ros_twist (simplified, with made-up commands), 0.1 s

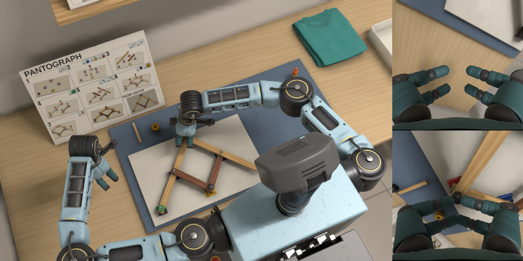R 473 121 889, 6 16 -99, -94 34 0, 8, tips 19 -12 108, 19 12 108, -19 5 107, -19 -6 107. L 415 413 958, 1 0 -100, -91 -41 -1, 24, tips 19 20 109, 19 -20 109, -19 -20 109, -19 20 109. Base. Camera -139 309 2242, 41 -16 -90, -39 -92 -1

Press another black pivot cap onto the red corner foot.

right_twist: {linear: {x: -0.001, y: 0.000, z: -0.026}, angular: {x: 0.00, y: 0.00, z: 0.00}}
right_gripper: {position: 0.000}
right_thumb: {thumb_x: 0.000, thumb_y: 0.000, thumb_z: 0.000}
right_index: {index_x: 0.000, index_y: 0.000, index_z: 0.000}
right_middle: {middle_x: 0.000, middle_y: 0.000, middle_z: 0.000}
right_ring: {ring_x: 0.000, ring_y: 0.000, ring_z: 0.000}
left_twist: {linear: {x: -0.003, y: -0.002, z: 0.002}, angular: {x: 0.00, y: 0.00, z: 0.00}}
left_gripper: {position: 0.024}
left_thumb: {thumb_x: 0.000, thumb_y: 0.000, thumb_z: 0.000}
left_index: {index_x: 0.000, index_y: 0.000, index_z: 0.000}
left_middle: {middle_x: 0.000, middle_y: 0.000, middle_z: 0.000}
left_ring: {ring_x: 0.000, ring_y: 0.000, ring_z: 0.000}
cmd_vel: {linear: {x: 0.000, y: 0.000}, angular: {z: 0.00}}
